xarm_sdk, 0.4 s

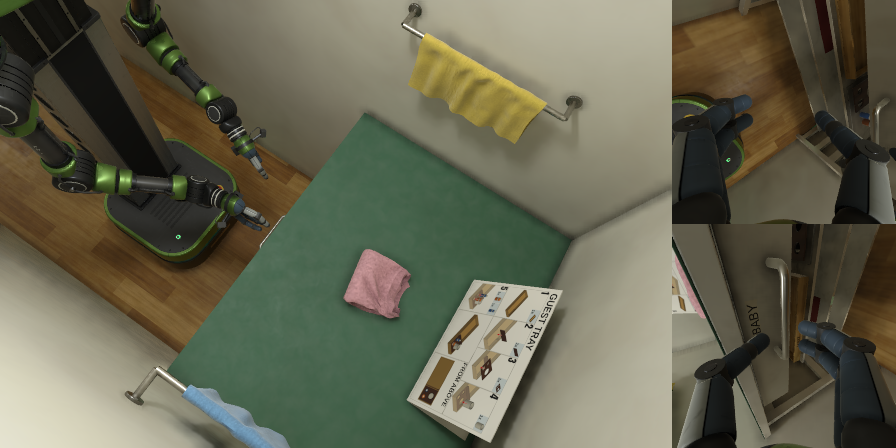R 530 -2 737, 85 14 -50, -50 -8 -86, 31, tips 0 -25 145, 12 24 146, -12 24 146. L 398 164 722, 47 1 -88, 79 -46 41, 69, tips 0 44 146, 12 -43 147, -12 -42 147. Base. Camera 904 -353 2170, -12 32 -94, 83 55 9
right.set_servo_cartesian([530.3, -1.7, 736.7, -120.1, 0.1, -80.7])
right.set_gripper_position(211)
right.move_thumb(0.0, -24.8, 145.4)
right.move_index(11.5, 23.8, 146.3)
right.move_middle(-11.5, 23.5, 146.4)
left.set_servo_cartesian([398.4, 164.3, 721.6, 155.1, -12.8, 65.7])
left.set_gripper_position(467)
left.move_thumb(0.0, 43.7, 145.7)
left.move_index(11.5, -42.8, 146.8)
left.move_middle(-11.5, -42.5, 146.8)
base.move(0.0, 0.0, 0.0)

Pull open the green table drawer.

right.set_servo_cartesian([547.2, 0.6, 726.9, -120.2, 0.1, -81.8])
right.set_gripper_position(215)
right.move_thumb(0.0, -25.0, 145.5)
right.move_index(11.5, 24.0, 146.2)
right.move_middle(-11.5, 23.9, 146.5)
left.set_servo_cartesian([398.4, 164.4, 721.6, 155.1, -12.8, 65.7])
left.set_gripper_position(470)
left.move_thumb(0.0, 44.0, 145.7)
left.move_middle(-11.5, -43.6, 146.8)
base.move(0.1, -0.1, 0.0)
